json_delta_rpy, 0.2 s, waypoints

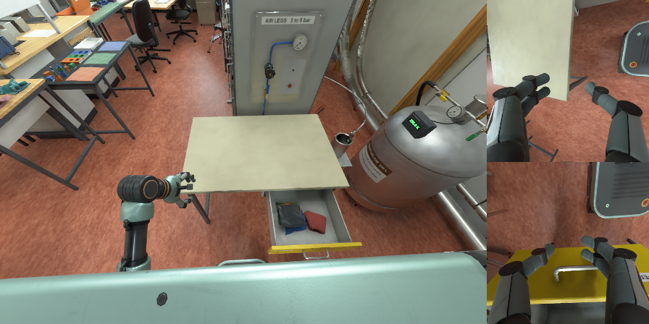R 134 -374 720, 10 0 -99, 2 100 0, 40, tips 0 -29 145, 12 28 146, -12 28 146. L 416 189 999, 40 -26 -88, -91 0 -41, 55, tips 0 36 145, 12 -35 146, -12 -36 146. Base. Head -3 55. Camera 122 -4 1591, 57 -3 -82, -5 -100 0

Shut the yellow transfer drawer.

{"right": {"position": {"x": 10.3, "y": 0.2, "z": -16.6}, "rotation": {"roll": -0.1, "pitch": -0.1, "yaw": 0.2}, "grip": 0.33, "thumb": {"thumb_x": 0.0, "thumb_y": -0.9, "thumb_z": 0.1}, "index": {"index_x": 0.0, "index_y": 0.8, "index_z": 0.2}, "middle": {"middle_x": 0.0, "middle_y": 0.1, "middle_z": -0.1}}, "left": {"position": {"x": -0.6, "y": -0.1, "z": 0.3}, "rotation": {"roll": 0.0, "pitch": -0.1, "yaw": 0.0}, "grip": 0.44, "thumb": {"thumb_x": 0.0, "thumb_y": 0.3, "thumb_z": 0.0}, "index": {"index_x": 0.0, "index_y": -0.3, "index_z": 0.0}, "middle": {"middle_x": 0.0, "middle_y": -0.3, "middle_z": 0.0}}, "base": {"forward": 0.1, "left": 0.0, "turn_left": 0.0}, "head": {"pan": -0.1, "tilt": 0.0}}
